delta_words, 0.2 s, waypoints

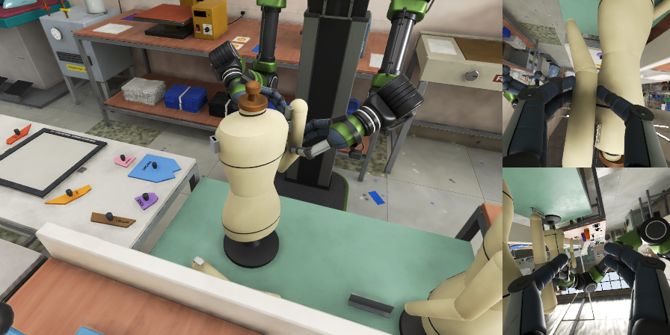R 72 435 738, 82 43 -39, 48 -12 87, 52, tips 0 -35 145, 12 34 146, -12 34 146. L 110 415 567, -81 52 29, -31 5 -95, 26, tips 0 21 144, 12 -22 146, -12 -22 146. Base. Camera 742, 0 65 76, 100 -1 0

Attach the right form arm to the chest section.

R down 1 tipaway 0 open 1t500500500i500500500m500500500 L down 7 tipaway 0 close 15t500471486i500526489m500528488 B500500500
